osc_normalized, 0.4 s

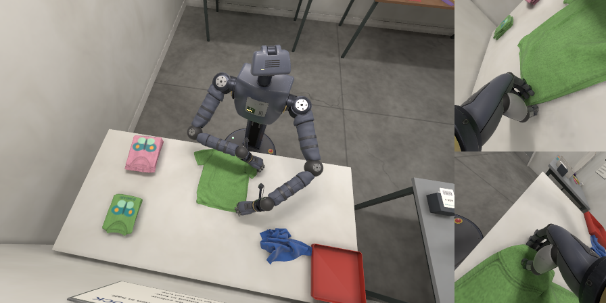R 330 108 16, 0 0 -100, -21 98 0, 31, tips 15 24 124, 21 70 125, 4 71 125, -12 67 121, -28 69 110. L 616 129 15, 0 0 -100, -38 93 0, 23, tips 15 -29 124, 21 -67 125, 4 -67 125, -12 -64 122, -28 -66 109. Base. Camera 857 113 1298, -39 -15 -91, -37 93 1

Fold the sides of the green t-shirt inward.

[0.003, -0.019, 0.001, 0.000, 0.000, 0.000, 0.73, 0.007, 0.067, -0.012, 0.000, -0.046, -0.005, 0.000, -0.034, -0.005, 0.000, -0.026, 0.000, 0.000, -0.026, 0.000, 0.008, -0.016, 0.000, 0.000, 0.000, 0.000, 0.58, -0.001, -0.007, 0.000, 0.000, 0.000, 0.003, 0.000, 0.017, -0.001, 0.000, -0.006, 0.000, 0.000, 0.000, 0.000, 0.000, 0.000, 0.000]
